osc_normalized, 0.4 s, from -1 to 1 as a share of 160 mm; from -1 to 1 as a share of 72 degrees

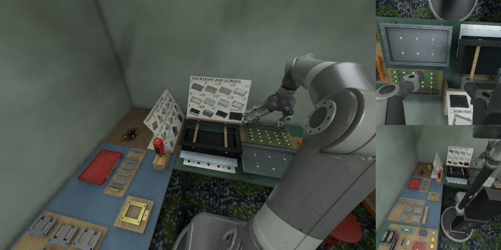R 585 -146 292, 0 0 -100, 0 100 0, 63, tips 0 -45 176, 30 125 157, 0 41 178, -30 125 157. Base. Camera 21 172 735, 72 14 -68, 20 -98 0

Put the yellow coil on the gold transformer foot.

[0.005, 0.007, -0.003, 0.000, 0.000, 0.000, 0.18, 0.000, 0.000, 0.000, 0.000, 0.000, 0.000, 0.000, 0.000, 0.000, 0.000, 0.000, 0.000, 0.105, 0.006, 0.097]
